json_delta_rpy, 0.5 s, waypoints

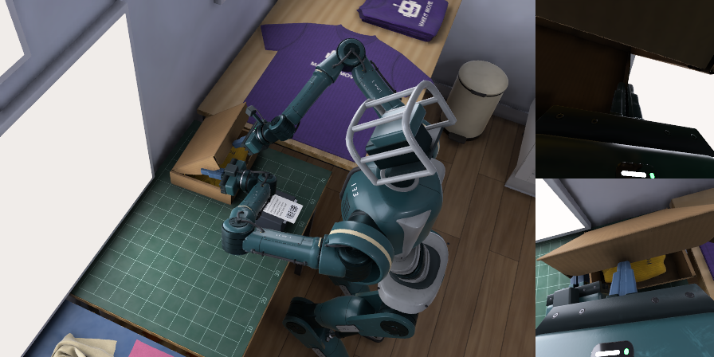R 546 -76 170, 70 3 -71, 4 -100 0, 0. L 600 34 123, 99 11 -13, -12 99 -4, 2. Base. Camera -8 1007 1579, 23 -57 -79, -89 -44 6

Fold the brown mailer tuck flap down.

{"right": {"position": {"x": 23.3, "y": 1.6, "z": 0.5}, "rotation": {"roll": 0.0, "pitch": 2.6, "yaw": 0.1}}, "left": {"position": {"x": -1.6, "y": -0.7, "z": -1.1}, "rotation": {"roll": -0.5, "pitch": -0.3, "yaw": -0.6}, "grip": 0.00}, "base": {"forward": -0.1, "left": 0.2, "turn_left": 0.0}}
